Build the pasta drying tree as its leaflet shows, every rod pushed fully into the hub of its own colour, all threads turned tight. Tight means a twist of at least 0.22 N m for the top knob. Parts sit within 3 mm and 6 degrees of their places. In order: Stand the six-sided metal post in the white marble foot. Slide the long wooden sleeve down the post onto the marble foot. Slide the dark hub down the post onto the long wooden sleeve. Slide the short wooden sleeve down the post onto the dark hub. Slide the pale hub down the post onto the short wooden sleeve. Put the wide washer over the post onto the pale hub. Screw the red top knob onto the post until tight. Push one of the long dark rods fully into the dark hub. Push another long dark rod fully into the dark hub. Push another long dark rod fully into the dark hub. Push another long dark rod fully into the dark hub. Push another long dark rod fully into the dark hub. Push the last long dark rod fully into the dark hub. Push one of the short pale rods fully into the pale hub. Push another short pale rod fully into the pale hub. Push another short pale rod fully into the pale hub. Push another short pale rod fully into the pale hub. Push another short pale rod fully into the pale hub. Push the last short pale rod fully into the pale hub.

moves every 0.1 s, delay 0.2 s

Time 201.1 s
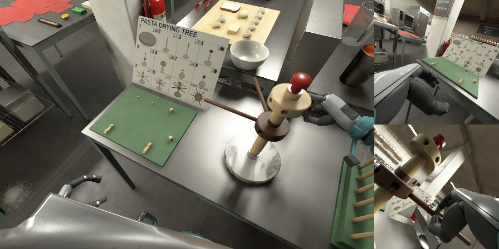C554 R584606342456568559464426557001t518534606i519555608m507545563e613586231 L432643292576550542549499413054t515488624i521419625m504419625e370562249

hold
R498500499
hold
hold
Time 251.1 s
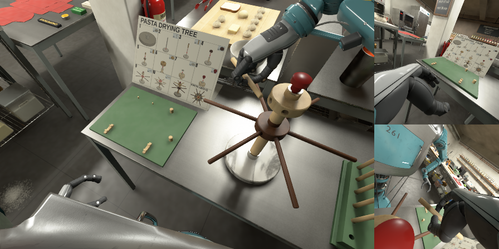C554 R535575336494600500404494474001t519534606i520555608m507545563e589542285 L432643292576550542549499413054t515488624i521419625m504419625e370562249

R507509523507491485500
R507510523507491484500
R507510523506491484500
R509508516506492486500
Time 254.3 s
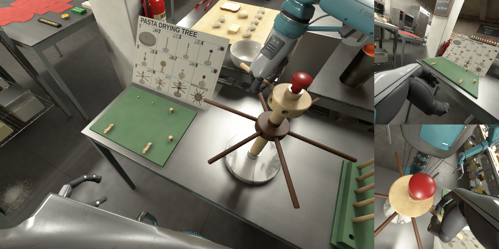C554 R550582341528593524420537453003t519533606i520557609m507545563e590535285 L432643292576550542549499413054t515488624i521419625m504419625e370562249

Rt499492501i499510500m500499504
Rt499495501i498509500m500499506
Rt499498500i498506500m500500506
Rm500500506
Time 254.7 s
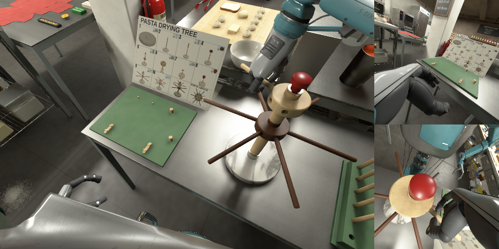C554 R550582341528593524420537453013t518526607i519566608m507544566e590535285 L432643292576550542549499413054t515488624i521419625m504419625e370562249

R498495499i499500500m500500505
R496485497m500500504
R486479494498500501500
R473481492495502504500
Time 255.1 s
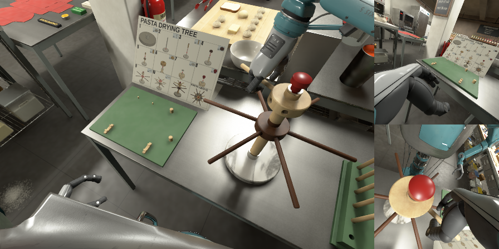C554 R549579341528593524420537453014t518527607i517567608m507544573e590533285 L432643292576550542549499413054t515488624i521419625m504419625e370562248

R461485491491505507500m500500501
R453490491489507510500
R453493491488507512500
R459494490489508513500
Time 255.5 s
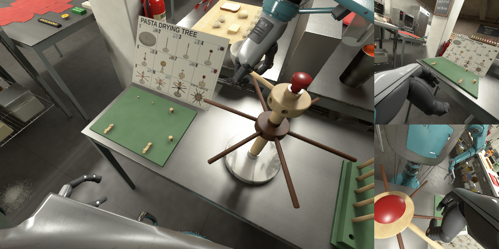C554 R533572337520597511414523455014t518527607i517567608m507544574e582532288 L432643292576550542549499413054t515488624i521419625m504419625e370562249

R468494489490509514500
R476495489491509515500
R484495489493510516500
R490495489494510516500
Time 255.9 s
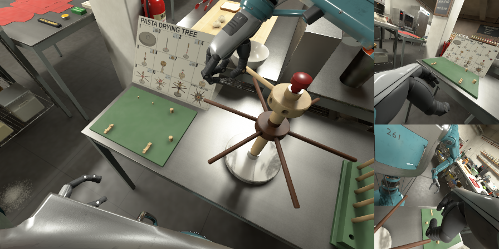C554 R518570331501600495407499464014t518527607i517567608m507544574e578536289 L432643292576550542549499413054t515488624i521419625m504419625e370562249

R496495489495511515500
R502495488495511515500
R507496488496511515500
R511497488496512515500
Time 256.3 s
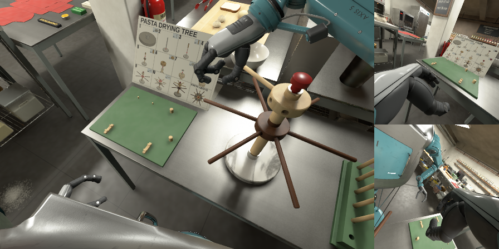C554 R515567326477597489405475481014t518527607i517567608m507544574e589544285 L432643292576550542549499413054t515488624i521419625m504419625e370562249

R514498487496513515500
R517498487497513514500
R519499487497513514500
R521500488497513514500
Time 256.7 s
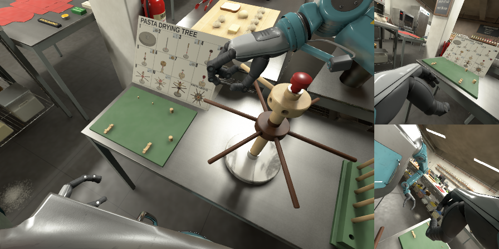C554 R520566321455589491411455500014t518527607i517567608m507544574e604553274 L432643292576550542549499413054t515488624i521419625m504419625e370562249

R524500487497513513500
R526501487497514513500
R527502487497514513500
R528502487497514513500
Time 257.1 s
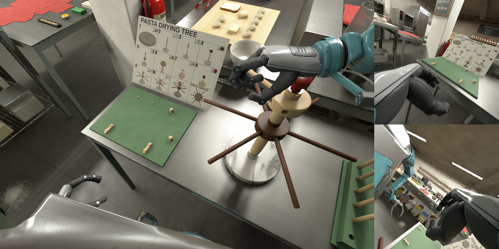C554 R529565316437578498424438520014t518527607i517567608m507544574e617561257 L432643292576550542549499413054t515488624i521419625m504419625e370562249

R529503487497514512500
R530504486497514512500
R531505486497514512500
R532506486496514512500
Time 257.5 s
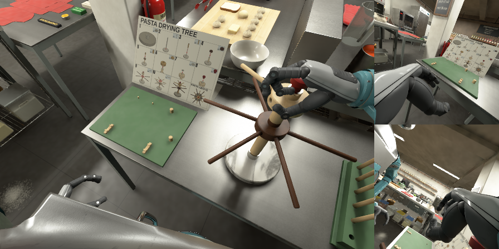C554 R541566310425565511442427537014t518527607i517567608m507544574e625565237 L432643292576550542549499413054t515488624i521419625m504419625e370562249

R532506486496514512500
R532507486496514512500
R532508486496514512500e500498456
R532509486495514512500e497499458
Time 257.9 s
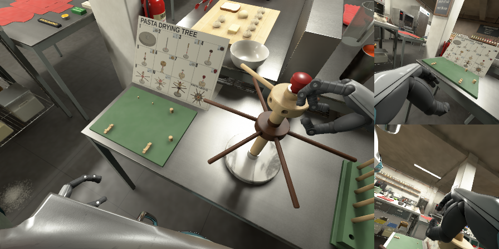C554 R555568305418552525466421552014t518527607i517567608m507544574e628564216 L432643292576550542549499413054t515488624i521419625m504419625e370562249

R532511486495514512500
R532512486495514512500
R532512485496514513500
R532513485496514513500
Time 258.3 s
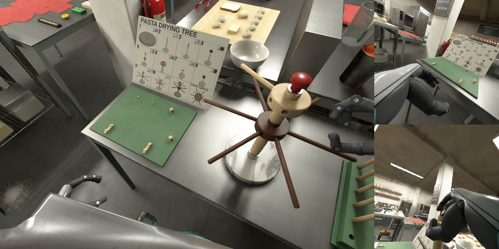C554 R569572300417540539492422562014t518527607i517567608m507544574e626563199 L432643292576550542549499413054t515488624i521419625m504419625e370562249

R532514485495514513500
R532515484495514513500
R531517484495513513500
R530518484495513512500
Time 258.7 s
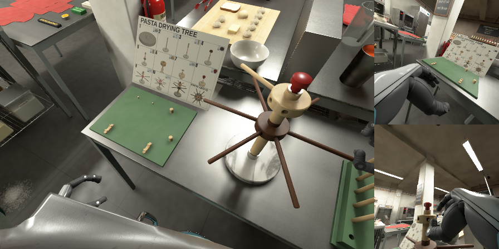C554 R583577293420527554520427566014t518527607i517567608m507544574e619567184 L432643292576550542549499413054t515488624i521419625m504419625e370562249

R530518484495514512500
R529520484495514513500
R527521484495513513500
R526523484495513513500
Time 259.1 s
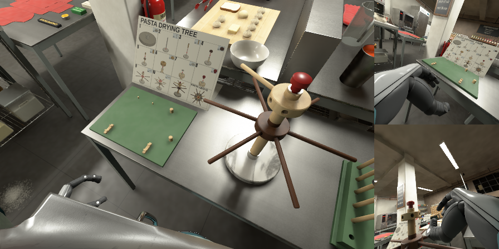C554 R597585287429518568546439564014t518527607i517567608m507544574e610571174 L432643292576550542549499413054t515488624i521419625m504419625e370562249

R524524483495513514500
R523526483496513514500
R522528483496513513500
R520530482496513513500
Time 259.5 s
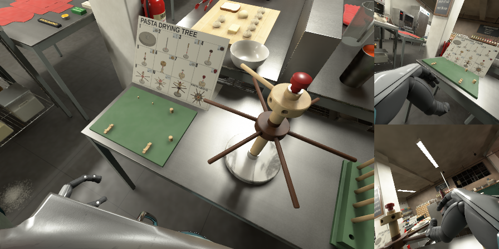C554 R608595280440509580569455557014t518527607i517567608m507544574e601575168 L432643292576550542549499413054t515488624i521419625m504419625e370562249

R517532481496513513500
R515533481496513514500
R513535481497514514500e472516496
R510539481497514513500e470518499
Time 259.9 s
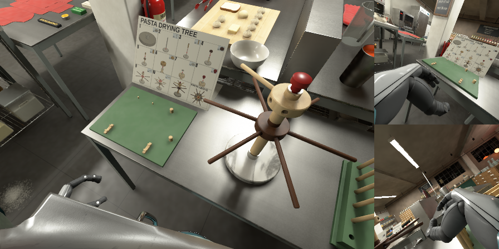C554 R617608272455504589586473544014t518527607i517567608m507544574e591580164 L432643292576550542549499413054t515488624i521419625m504419625e370562249

R507541481497514513500
R506542480498514513500
R503536489498512511500
R500525504498508507500
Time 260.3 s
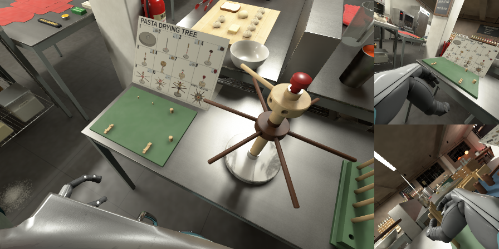C554 R621626264475500597597493525014t518527607i517567608m507544574e579587165 L432643292576550542549499413054t515488624i521419625m504419625e370562248

R498514511499504504500
hold
R500501502
hold
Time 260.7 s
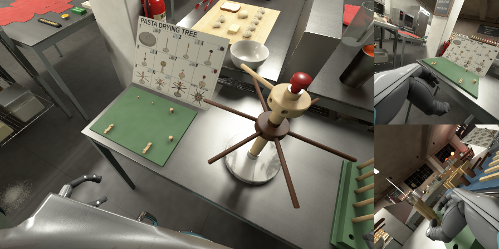C554 R621633266482499598598500518014t517527607i517567608m507544574e575592168 L432643292576550542549499413054t515488624i521419625m504419625e370562248

hold
R499500509499501500500
R499499518
R498499519
R498500515
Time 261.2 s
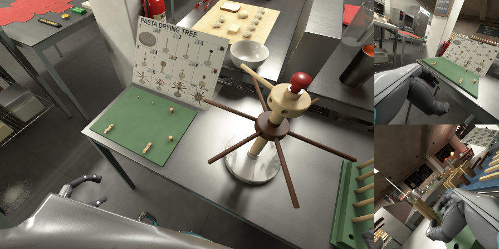C554 R621633269483500599599501517014t517527607i517567608m507544574e574594170 L432643292576550542549499413054t515488624i521419625m504419625e370562249

R499500509
hold
hold
hold
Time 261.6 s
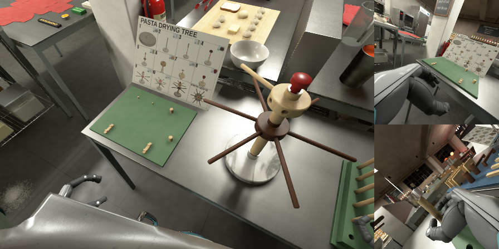C554 R620633274483500599599501517014t518527607i517567608m507544574e574596172 L432643292576550542549499413054t515488624i521419625m504419625e370562248

Rt500505500i501495500
hold
Ri500495500
Ri500495500
Rt500501500i500495500
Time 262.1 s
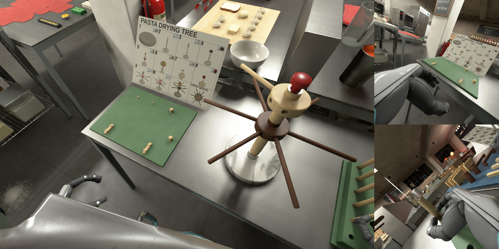C554 R620633274483500599599501517007t518531607i518562608m507544574e574596172 L432643292576550542549499413054t515488624i521419625m504419625e370562248

Rt500502500i501495500
Rt500503500i501495500
Rt500504500i501495500
Rt500501498i500498498
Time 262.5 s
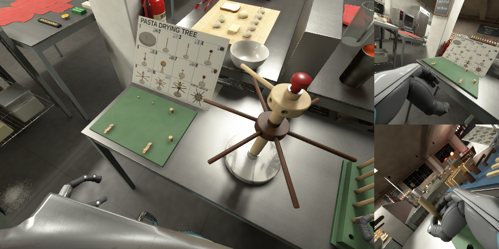C554 R620633274483500599599501517002t517533607i519557608m507544574e574596172 L432643292576550542549499413054t515488624i521419625m504419625e370562248

Rt501504497i501496497m500500497
Rt501507495i501494495
Rm500500497
R500495500t501507497i501492496m500500497
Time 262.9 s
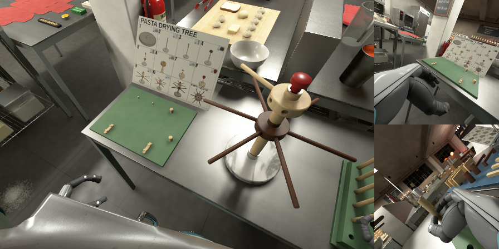C554 R620633274483500599599501517001t518534606i519556607m507544572e574596172 L432643292576550542549499413054t515488624i521419625m504419625e370562248

R500485500m500500497
R499476500500500499500m500500497
R499471501m500500497
R495467504501497496500
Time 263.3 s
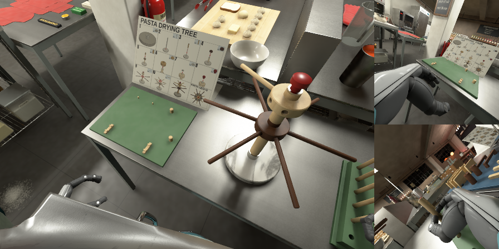C554 R620627274483501599599500517000t518534606i519556608m507544568e573594170 L432643292576550542549499413054t515488624i521419625m504419625e370562248

R488464509501492491500m500500497
R484461513502489488500
R483459516502487487500m500500497
R483459519502487486500
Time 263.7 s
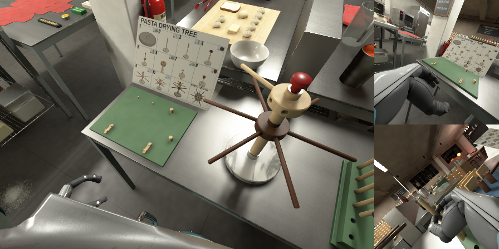C554 R615612278474502596596489526000t518534606i519556608m507544565e576590166 L432643292576550542549499413054t515488624i521419625m504419625e370562248

R484460521502488485500
R485462524502490484500
R486463528502490484500
R487465531502491484500
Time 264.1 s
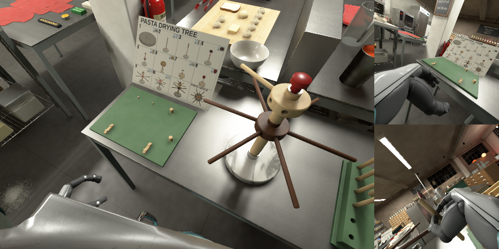C554 R608595287458507591585468542000t518534606i519556608m507544563e587586167 L432643292576550542549499413054t515488624i521419625m504419625e370562248

R488468533502492483500
R489471535503493483500
R490474537504493483500
R490478539505493483500
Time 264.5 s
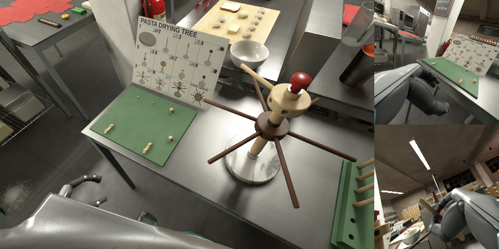C554 R602581301450516585569447550000t518534606i519556608m507544563e600586178 L432643292576550542549499413054t515488624i521419625m504419625e370562248

R491481540505493483500
R491484539506493484500
R491488538507492485500
R490491537507491485500
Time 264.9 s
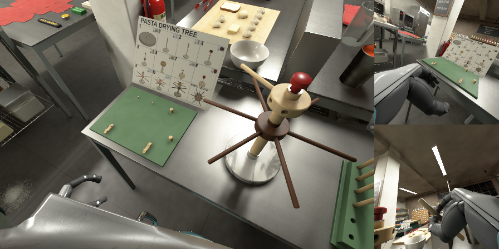C554 R598572318446522581547428551000t518534606i519556608m507544563e612585196 L432643292576550542549499413054t515488624i521419625m504419625e370562248

R489494537507491485500
R489498535507490486500e510492545
R488501533507489487500
R486504530506488488500
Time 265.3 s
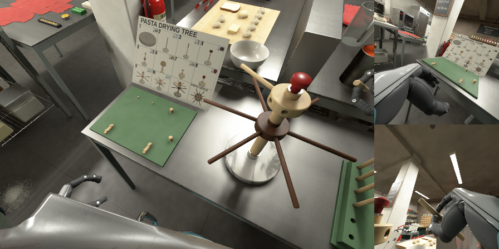C554 R593570333440526576523415547000t518534606i519556608m507544563e619581216 L432643292576550542549499413054t515488624i521419625m504419625e370562248

R486506527506487488500
R486507525505486488500
R485508522504486488500
R484510520504486489500
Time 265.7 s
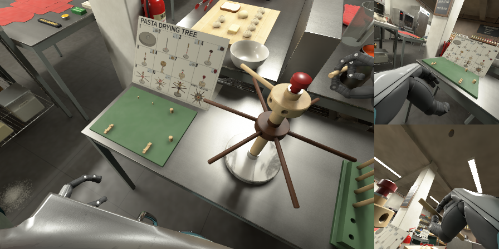C554 R586572345432531566498409541000t518534606i519556608m507544563e619578235 L432643292576550542549499413054t515488624i521419625m504419625e370562248

R483511518504485489500
R483511518503485489500
R483512517502486489500
R483510510502487490500
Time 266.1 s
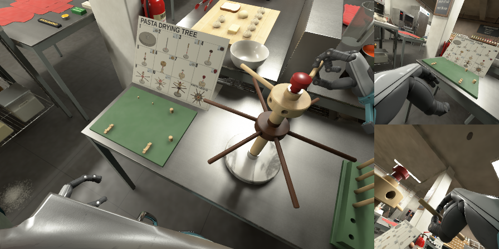C554 R579577353424539552475409532000t518534606i519556608m507544563e613573253 L432643292576550542549499413054t515488624i521419625m504419625e370562248

R483507500501491493500
R488504494501495496500
R495502495500498498500
hold
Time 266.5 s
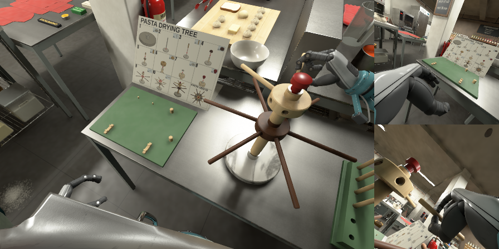C554 R572580354422546542461411525000t518534606i519556608m507544563e608570262 L432643292576550542549499413054t515488624i521419625m504419625e370562248

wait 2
R500500500
R498500498501499499500
R494499493502498499500
R492498489503498499500
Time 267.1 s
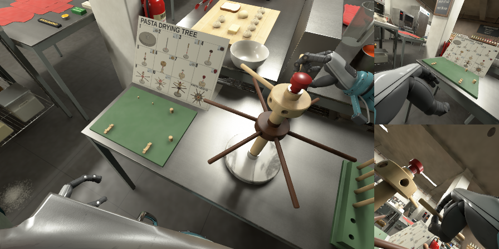C554 R572581353422547542460412525000t518534606i519556608m507544563e609570262 L432643292576550542549499413054t515488624i521419625m504419625e370562249

R492498487
R492499487
R492500487
R493500487
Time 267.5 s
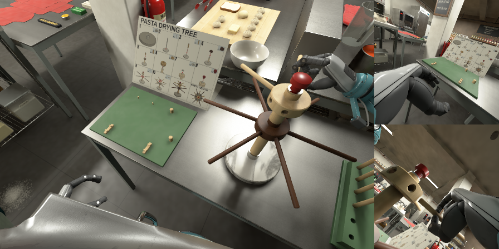C554 R568580349422547542459412522000t518534606i519556608m507544563e612572256 L432643292576550542549499413054t515488624i521419625m504419625e370562248

R494500487
R496500491
R498499496
R499500499
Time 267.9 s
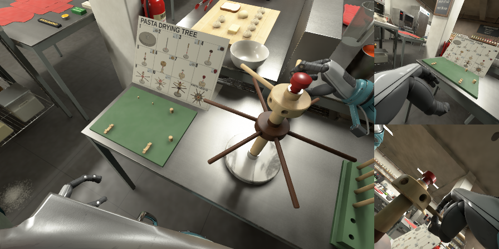C554 R565580343422547542459412522000t518534606i519556608m507544563e615573251 L432643292576550542549499413054t515488624i521419625m504419625e370562249

hold
R500500500
hold
hold
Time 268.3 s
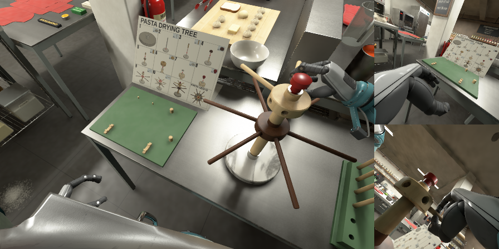C554 R565580343422547542459412522000t518534606i519556608m507544563e615574250 L432643292576550542549499413054t515488624i521419625m504419625e370562248

Rt500505498i501493496m500501500
Rt500502499i501497498
Rt500499500i500501500m500499500
Rt500499500m500499500
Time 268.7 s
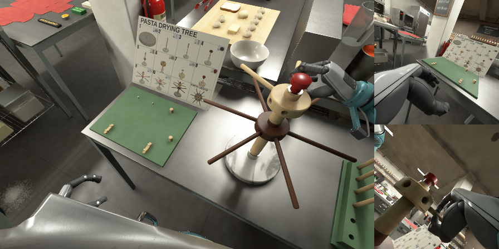C554 R565580343422547542459412522001t518534606i519556608m507545563e615573250 L432643292576550542549499413054t515488624i521419625m504419625e370562248

Rt500498500i500501500
Rt500497500i499502499
Rt500495500i499505500m500500501
Rt500492501i499509500m500500505
Rt499495500m500500506
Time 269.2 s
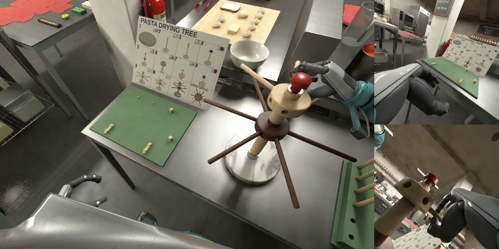C554 R565580343422547542459412522006t518530606i518560607m507544563e615573250 L432643292576550542549499413054t515488624i521419625m504419625e370562248

Rt500499500m500500506
R501500500m499500506
R507496497
R515492492m500500503
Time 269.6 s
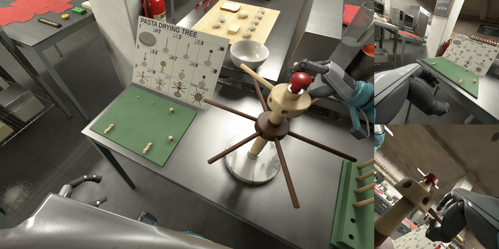C554 R565580343422547542459412522014t517526607i517567608m507544571e615573250 L432643292576550542549499413054t515488624i521419625m504419625e370562248

R521495483500503502500
R523502474499506506500m500500501
R524509467498510510500
R522516464497512512500
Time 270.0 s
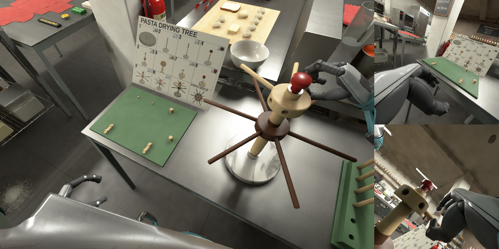C554 R573578336422544545463410524013t518526607i517567608m506543574e619573241 L432643292576550542549499413054t515488624i521419625m504419625e370562248

R520519464497513513500
R519519465498513514500
R518519466498513514500
R517519467497512513500
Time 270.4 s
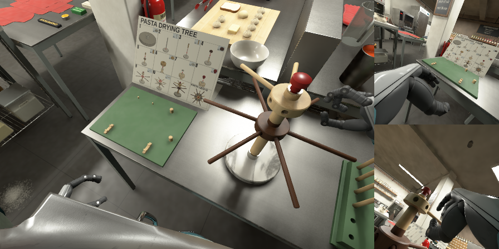C554 R583585321425532558486407533013t518526607i517567608m506543574e622577219 L432643292576550542549499413054t515488624i521419625m504419625e370562248

R514518470497512513500
R512517473497512514500
R510517476497512514500
R509516478497512514500
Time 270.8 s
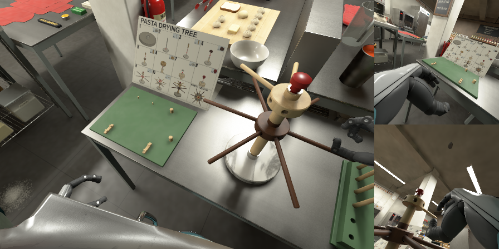C554 R590592308432520571511408537013t518526607i517567608m506543574e619579203 L432643292576550542549499413054t515488624i521419625m504419625e370562249

R507516480497512514500
R506515483497512514500
R505515485497511515500
R504515487497511515500
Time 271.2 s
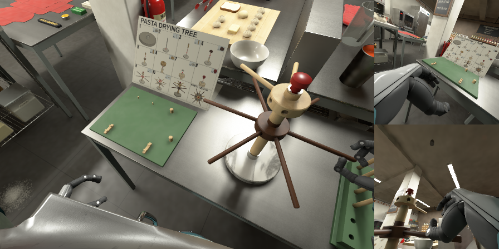C554 R594599300443511581537415537013t518526607i517567608m506543574e612584191 L432643292576550542549499413054t515488624i521419625m504419625e370562249

R503514489498511515500
R503514491498511515500
R504514491498511515500
R505514491498512514500
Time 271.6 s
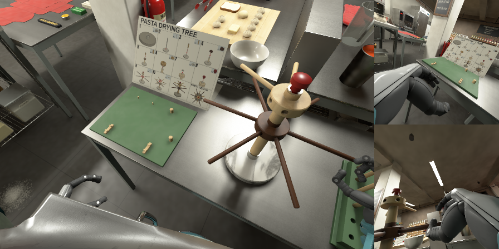C554 R596605295455503589560427532013t518526607i517567608m506543574e602589184 L432643292576550542549499413054t515488624i521419625m504419625e370562249

R506514492498512514500
R507515491499511515500
R510516490499511515500
R512517489499512515500
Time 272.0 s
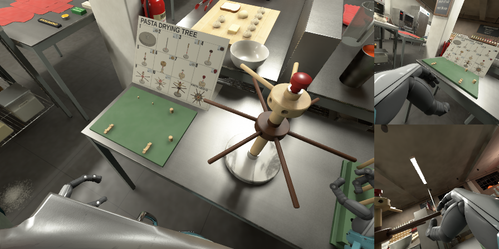C554 R599611292471497596579443522013t518526607i517567608m506543574e590594180 L432643292576550542549499413054t515488624i521419625m504419625e370562248

R513517488499512515500
R515517486499512514500
R518517484499512514500
R520518483499512514500
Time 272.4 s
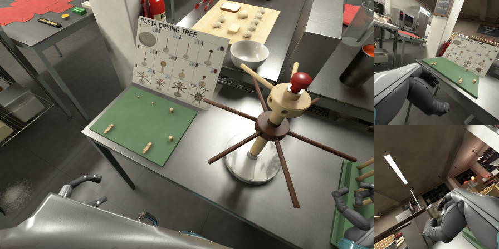C554 R606618286489494599592463508013t518526607i517567608m506543574e580597177 L432643292576550542549499413054t515488624i521419625m504419625e370562248

R521518482499512514500
R522519481498513514500
R523519480498513514500
R524518481499512514500
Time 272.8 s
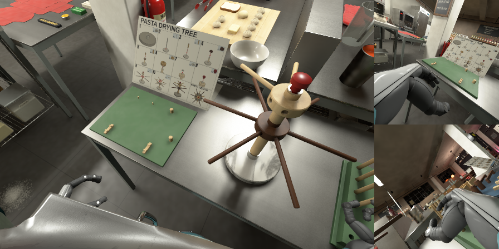C554 R615626279509495600598483491013t518526607i517567608m506543574e572598175 L432643292576550542549499413054t515488624i521419625m504419625e370562248

R521514492499510511500
R517509507499507507500
R510505511500503504500
hold
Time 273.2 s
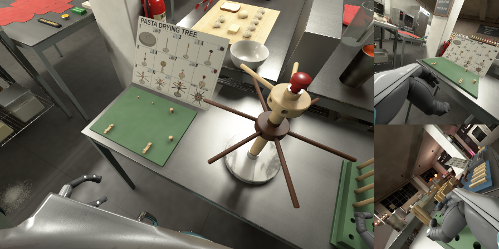C554 R625632275523499597597499477013t518526607i517567608m506543574e567601178 L432643292576550542549499413054t515488624i521419625m504419625e370562249

hold
hold
R502499509499501500500
R503499517
